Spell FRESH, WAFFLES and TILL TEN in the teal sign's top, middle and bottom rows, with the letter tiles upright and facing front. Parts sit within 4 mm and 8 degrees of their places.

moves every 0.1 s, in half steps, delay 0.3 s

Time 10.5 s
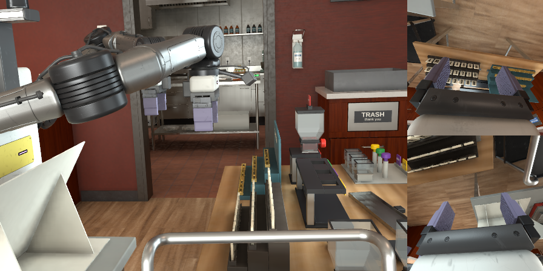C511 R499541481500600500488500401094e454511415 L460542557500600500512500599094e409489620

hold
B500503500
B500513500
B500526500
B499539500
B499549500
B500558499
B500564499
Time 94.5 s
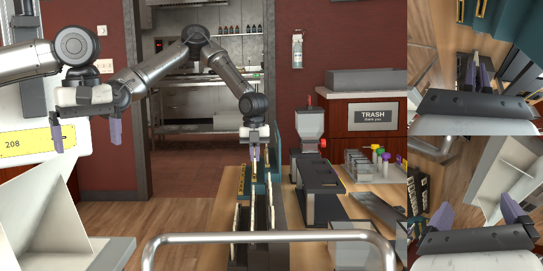C511 R444541439500600500412500452094e364511437 L535589586500600500599500489005e489491627

L507508619
L507508619e472510532
L509508619e476516531
L509506617e478522531
L509510613e480530531
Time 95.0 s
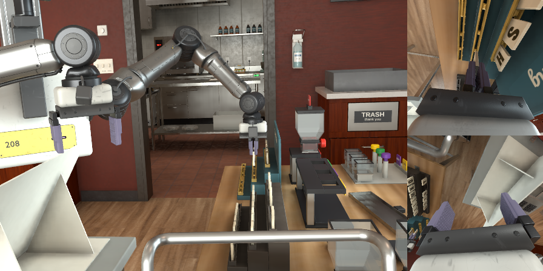C511 R444541439500600500412500452094e364511437 L537591617500600500599500489005e480491637

L507514611e486534529
L508522593
L510526569
L510524539
L507516518
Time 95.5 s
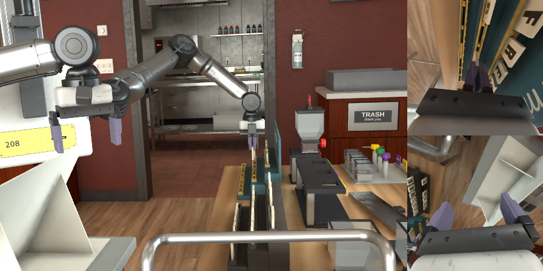C511 R444541439500600500412500452094e364511437 L539594646500600500599500489005e474498645

L506510506
L504508500
L502504500
hold
hold
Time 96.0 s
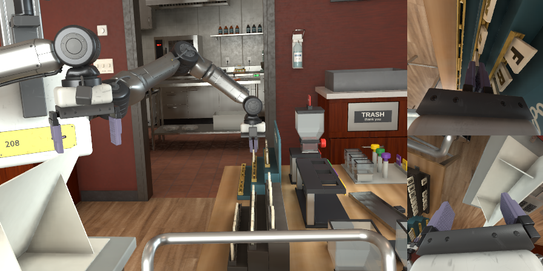C511 R444541439500600500412500452094e364511436 L541598654500600500599500489005e475504647

hold
L502502500
L502504500
L502508498
L502510500
L500512500
L500512500
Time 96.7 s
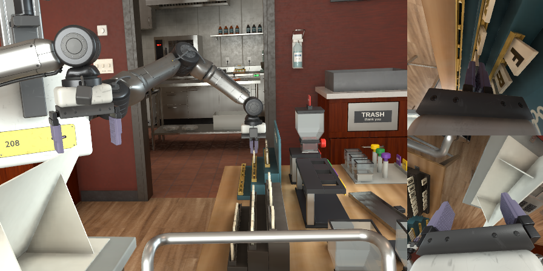C511 R444541439500600500412500452094e364511436 L541599654500600500599500489005e476505647

L500512500
L500512500
L500510500
L500506498
hold
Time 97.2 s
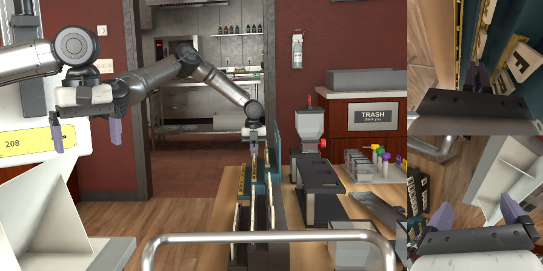C511 R444541439500600500412500452094e364511436 L541603654500600500599500489005e477507647

hold
L500502500500500500513
hold
hold
hold
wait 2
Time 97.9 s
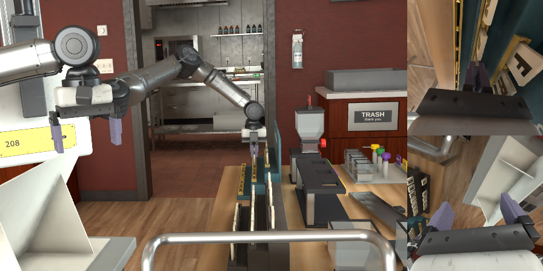C511 R444541439500600500412500452094e364511436 L542603654500600500599500490007e477508647

L500496500
L498484500
L498472500
L494466498
L491466491
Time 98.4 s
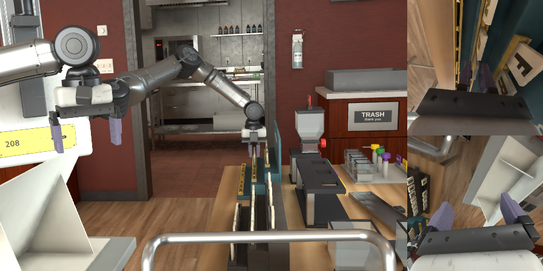C511 R444541439500600500412500452094e364511436 L542603654500600500599500490018e477508647

L487476477
L489488457e499472488
L490494429e507470480
L494494407e514470475
L495492391e520470471
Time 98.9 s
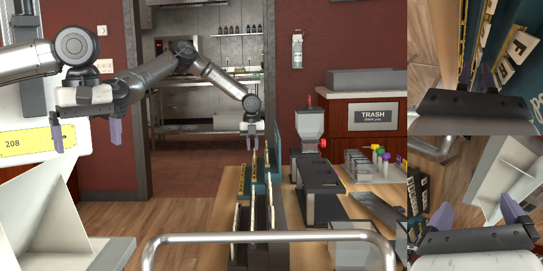C511 R444541439500600500412500452094e364511436 L539596651500600500599500490018e474502647

L493492385e524472465
L493492381e526476464
L493494381e528482464
L495492379e530486464
L495490381e532492464
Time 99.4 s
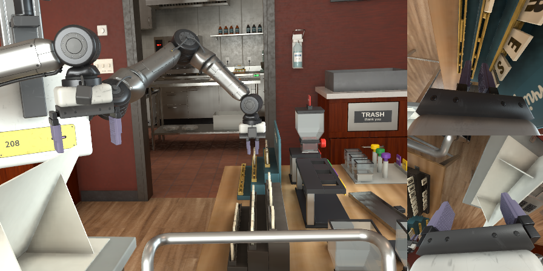C511 R444541439500600500412500452094e364511437 L538594622500600501599500489018e479493638

L493490381e534498464
L493492383e534504466
L493492381e538512464
L495492381e540518464
L495490381e542526465
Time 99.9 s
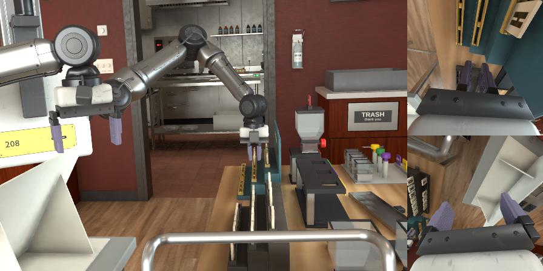C511 R444541439500600500412500452094e364511437 L536591591500600500599500489018e488491629

L495492381e542536467
L493492381
L493492381
L495490381498502500500
L495492389
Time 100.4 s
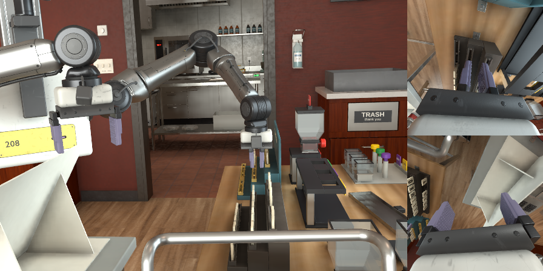C511 R444541439500600500412500452094e364511437 L535589564500600500599500490018e496496621

L495494416
L498496440
L499496454
L499498458e510660473
L497498452e505648456
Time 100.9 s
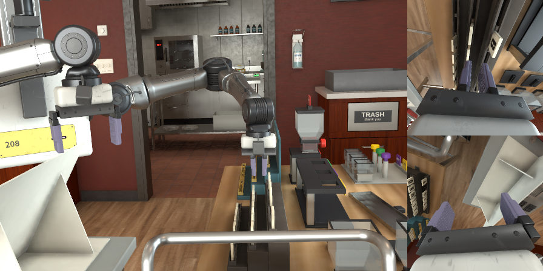C511 R444541439500600500412500452094e364511437 L534587536500600500599500489018e509524612

L496496432500500500500e507624424
L497492414
L496492398e511566386
L493492387e513530383
L493490381e513500385
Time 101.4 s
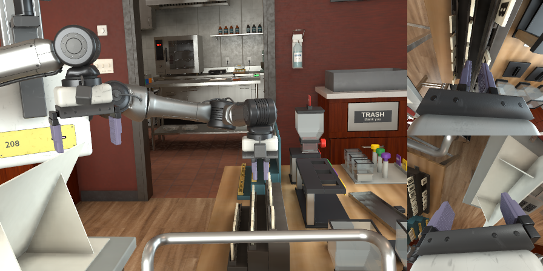C511 R444541439500600500412500452094e364511437 L533586524500600500599500489018e511553603

L493488381e511484388
L495492387e506476398
L498500400e502476408
L503508420e495488424
L512516443e491500443
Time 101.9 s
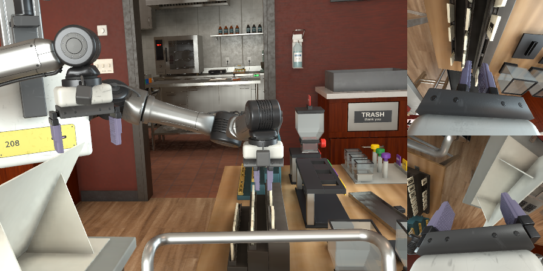C511 R444541439500600500412500452094e364511437 L532584494500600500599500489018e514560574

L514518467
L513514487
L508510496
L504506500
L502504500
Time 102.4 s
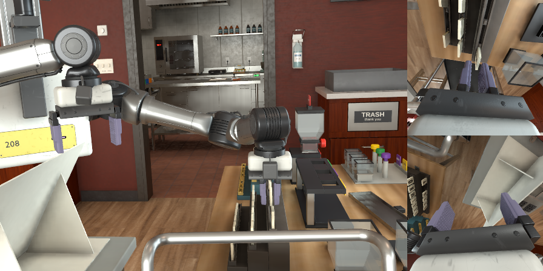C511 R444541439500600500412500452094e364511437 L534587478500600500599500489018e513558555

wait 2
L500500500
hold
L500508500
L500522500
L500530502
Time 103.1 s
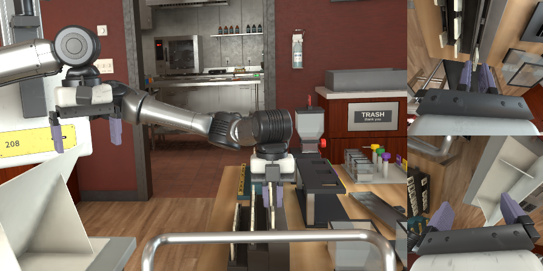C511 R444541439500600500412500452094e364511437 L535588478500600500599500489018e512558555

L500526502
L502516500
hold
hold
hold
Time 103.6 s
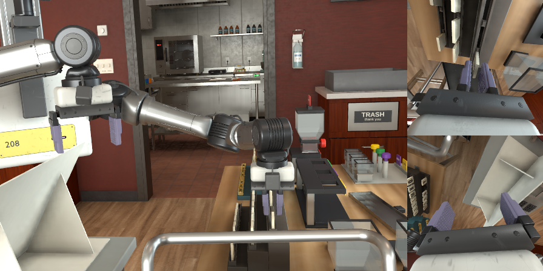C511 R444541439500600500412500452094e364511437 L535593478500600500599500489018e512560556

L500500500500500500482
hold
hold
hold
hold
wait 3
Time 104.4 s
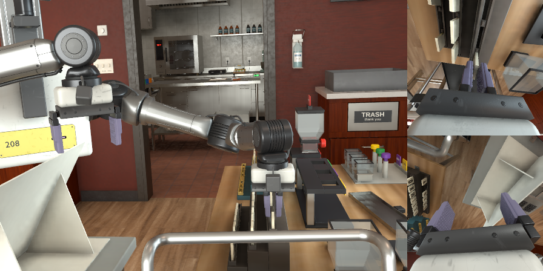C511 R444541439500600500412500452094e364511437 L535594478500600500599500489006e512561555

L500494500
L500484500
L498470502
L492456502
L485454509
L477464521e509484525
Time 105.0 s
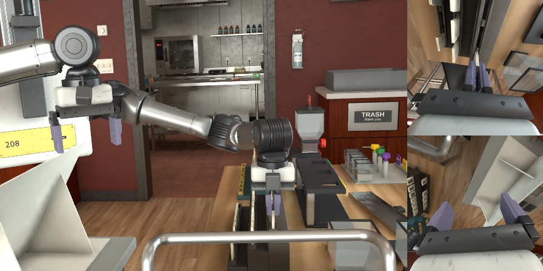C511 R444541439500600500412500452094e364511437 L535592478500600500599500489005e512559555

L475480545e515476553
L484494569e515478579
L494504594e512482599
L501508608e507478615
L507508617
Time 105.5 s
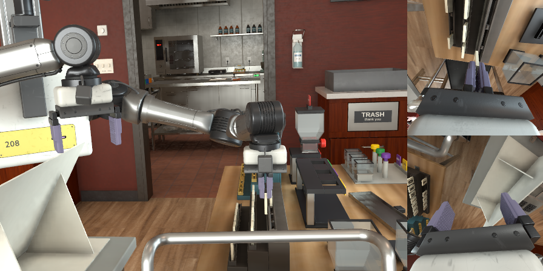C511 R444541438500600500412500452094e364511437 L530583484500600500599500489005e515555565

L509508621
L509508621
L507508619
L507508619
L507508619
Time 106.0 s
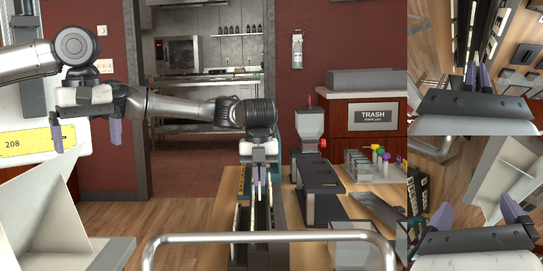C511 R444541439500600500412500452094e364511437 L531585510500600500599500489005e515548590

L509506619
L509506619
L509506619
L507508619
L507508619
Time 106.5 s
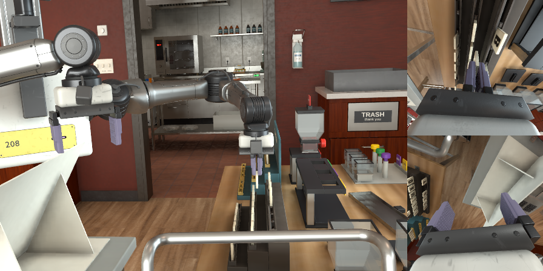C511 R444541439500600500412500452094e364511437 L532587541500600500599500489005e507527617

L509508619
L509508617
L509508617
L507508619
L507506619
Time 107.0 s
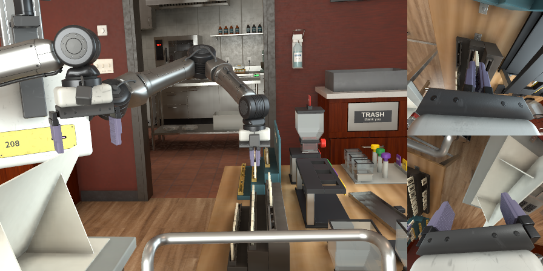C511 R444541439500600500412500452094e364511437 L534589571500600500599500489005e493506632

L507506619
L509508617
L509508619
L509508619
L507510615
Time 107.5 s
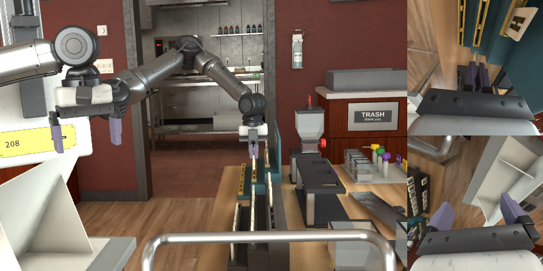C511 R444541439500600500412500452094e364511437 L536591602500600500599500489005e480499641

L507514609
L508520591
L510526569
L510524541
L507518518
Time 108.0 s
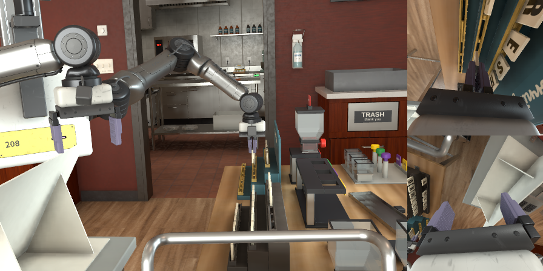C511 R444541439500600500412500452094e364511437 L538594635500600500599500489005e472503649

L504510504
L504506500
hold
hold
hold
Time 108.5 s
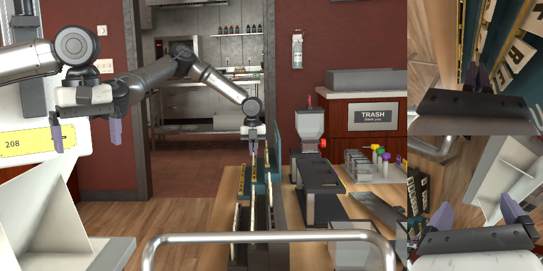C511 R444541439500600500412500452094e364511437 L540598642500600500599500489005e473506649

L500502502
L502506502
L502510500
L502510498
L500512500
L500512500
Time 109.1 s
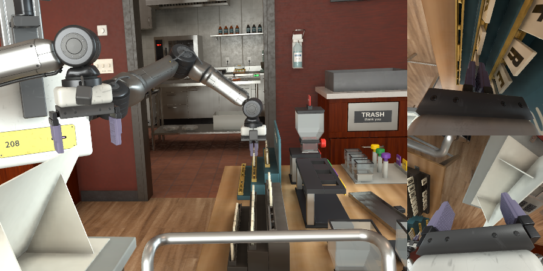C511 R444541439500600500412500452094e364511437 L540599642500600500599500489005e473507649

L500512500
L500512500
L500510500
hold
L500502500
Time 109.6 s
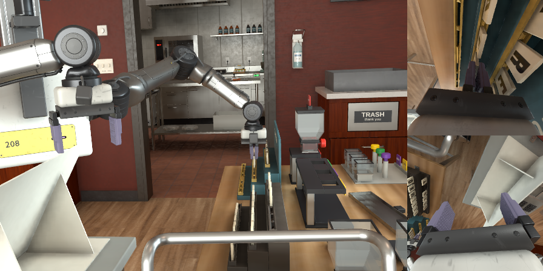C511 R444541439500600500412500452094e364511437 L540603642500600500599500489005e475509649

hold
hold
L500502500500500500513
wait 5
L500496500
L500484500
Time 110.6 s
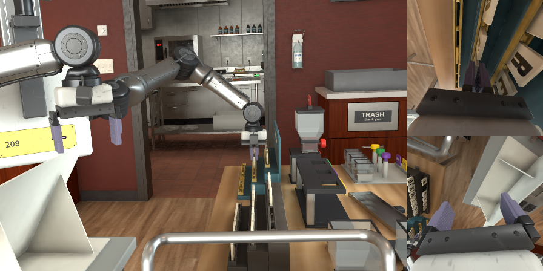C511 R444541439500600500412500452094e364511437 L540604642500600500599500489011e475509649

L498472500
L494464500
L491466491
L485480477
L485492455
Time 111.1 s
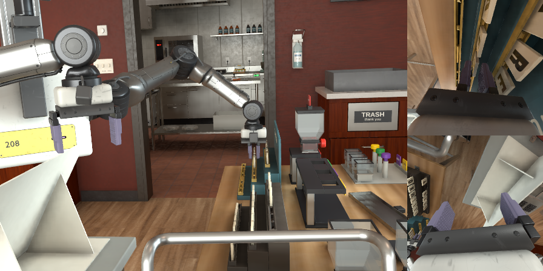C511 R444541439500600500412500452094e364511437 L540601642500600500599500489018e474508649

L486500429
L488500407
L489500391
L489500385
L489500381
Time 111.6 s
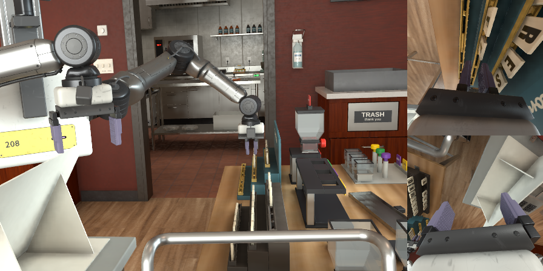C511 R444541439500600500412500452094e364511437 L537596634500600500599500489018e472502648

L487500381
L487498381
L487500381
L489500383
L487500381
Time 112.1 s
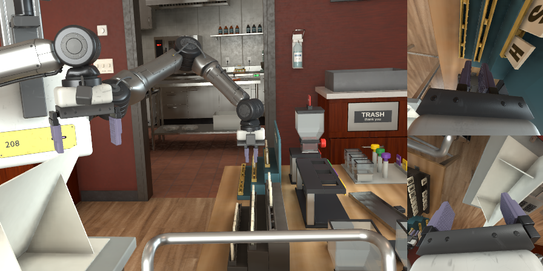C511 R444541439500600500412500452094e364511437 L534596604500600500599500489018e481500641

L487498381
L487500383
L489500383
L489500383
L491502391
